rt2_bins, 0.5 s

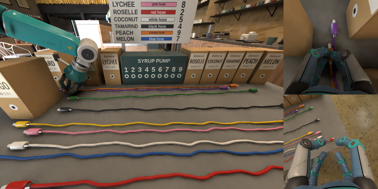R 468 -431 315, 59 6 -81, -49 -76 -42, 32, tips 0 -23 123, 23 0 123, 0 23 123, -23 0 123. L 363 538 23, -29 58 -76, 39 80 46, 6, tips 0 2 120, 7 0 121, 0 -18 122, -16 0 121. Base. Head 28 31. Camera 156 42 242, 75 40 -52, 47 -88 0

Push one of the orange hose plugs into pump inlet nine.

0 128 128 128 128 128 128 190 128 128 128 128 128 128 128 128 128 128 128 128 115 120 163 128 128 128 255 128 125 126 124 128 124 128 132 125 132 128 126 128 128 128 128 128
